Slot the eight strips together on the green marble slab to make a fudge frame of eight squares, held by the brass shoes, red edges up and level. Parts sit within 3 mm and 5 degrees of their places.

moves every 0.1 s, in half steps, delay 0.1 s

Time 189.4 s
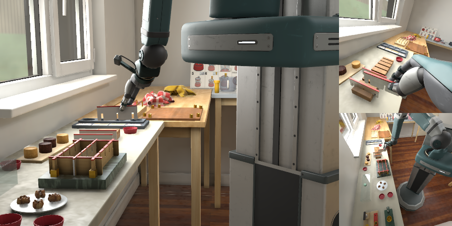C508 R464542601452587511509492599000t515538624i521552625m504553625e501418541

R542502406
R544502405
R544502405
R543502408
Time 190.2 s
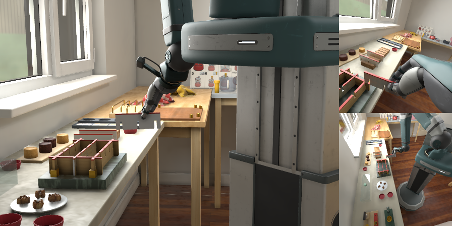C508 R482543564453587511509492599000t515538624i521552625m504553625e503413539

hold
hold
hold
B503500500
B514500499
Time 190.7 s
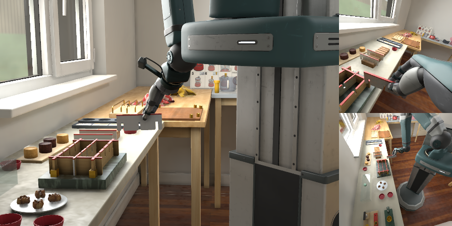C508 R483543563453588511509492599000t515538624i521552625m504553625e503413539

B528500500
B541501506
B551501508
B557502506
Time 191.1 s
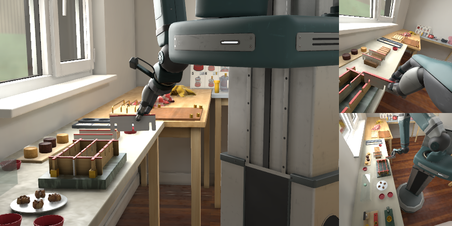C508 R476543558453587512512492599000t515538624i521552625m504553625e496413534

B558502504
B555502502
B549502500
B539502500
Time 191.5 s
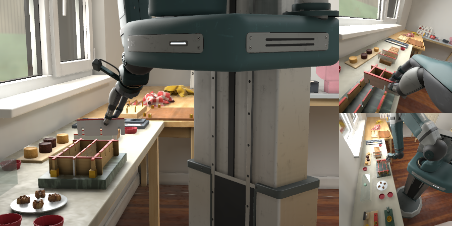C508 R456543544453588513512492599000t515538624i521552625m504553625e476413520

B526502500
B511502500
hold
hold
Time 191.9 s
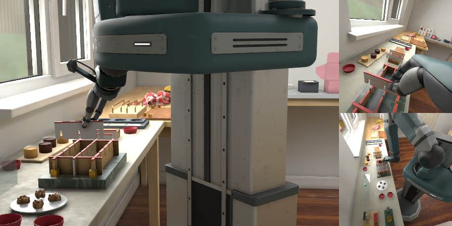C508 R445543536453588513512492599000t515538624i521552625m504553625e465413512

hold
hold
hold
hold
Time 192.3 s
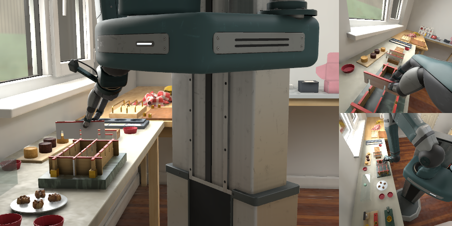C508 R446543537453588513512492599000t515538624i521552625m504553625e466413513

hold
hold
R499532498499502503500 B500500500
R498560496501504506500
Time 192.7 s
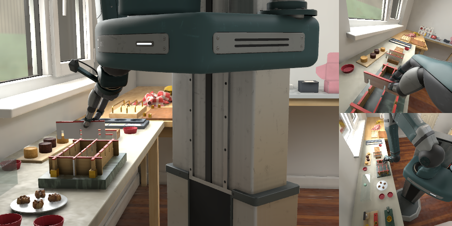C508 R446543537453588513512492599000t515538624i521552625m504553625e466413513

R499562498
R500548500
R502528499
R502510499
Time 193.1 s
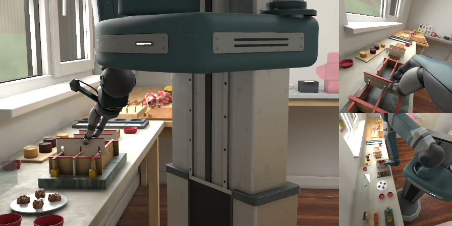C508 R446555537451586514514493599000t515538624i521552625m504553625e463428519

R500502500
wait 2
R502500499
hold
R500502500
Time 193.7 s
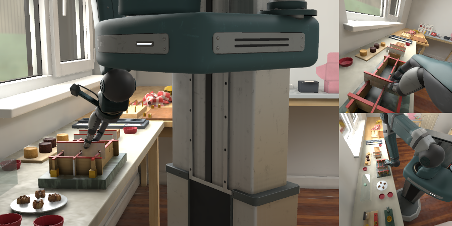C508 R446557537451586514514492599000t515538624i521552625m504553625e463429519

R500504500
R500506500
R500508500
R500510500
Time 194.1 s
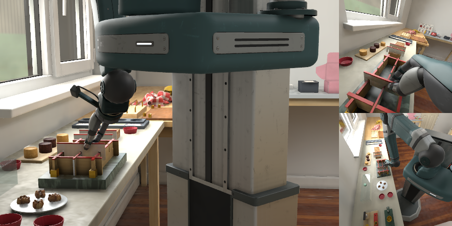C508 R446558537451586514514492599000t515538624i521552625m504553625e463430520

R500510500
R500508500
R500508500
R502510499
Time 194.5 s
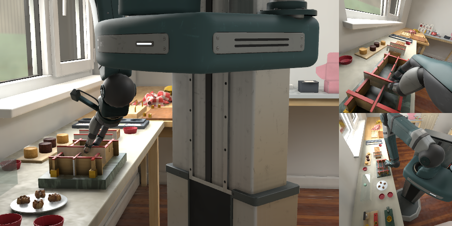C508 R446560537451586514514492599000t515538624i521552625m504553625e462433520

R502510499
R500510500
R500510500
R500510500
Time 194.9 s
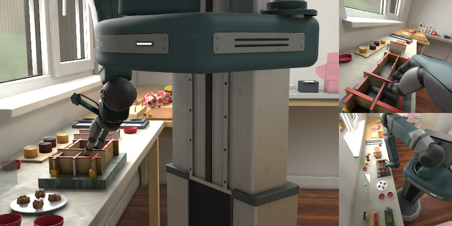C508 R446562537451586514514492599000t515538624i521552625m504553625e462435521

R500508500
R500504500
hold
hold
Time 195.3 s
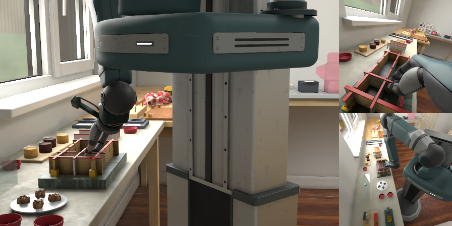C508 R446564537451586514514492599000t515538624i521552625m504553625e462437521

Rt500507497i500496498m500498499
Rt499500500i500499500m500499500
R500498500t500498500i500502500m500502500
R500494500t500496500i500504500m500504500
R500478500t500496500i500505500m500505500
R499460498
R499442498t501500500i500504500m500504500
